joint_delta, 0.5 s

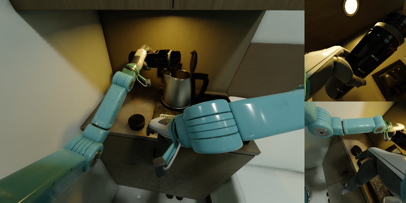R joints 104 22 -88 133 -119 78 -100, 355 26 95, -5 4 -100, 81 59 -1, 96, tips 15 -11 123, 21 104 125, 4 104 126. L joints 54 5 -16 82 3 -21 21, 754 121 222, 87 -29 -40, -42 -2 -91, 70, tips 14 -4 124, 21 -89 125, 4 -90 125. Torso joints 279. Camera 164 13 430, 77 12 -63, 16 -99 0

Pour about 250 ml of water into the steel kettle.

R500500500501500501501500i500500500m500500500 L509511488505502494491485t504453490i499525498m500517498
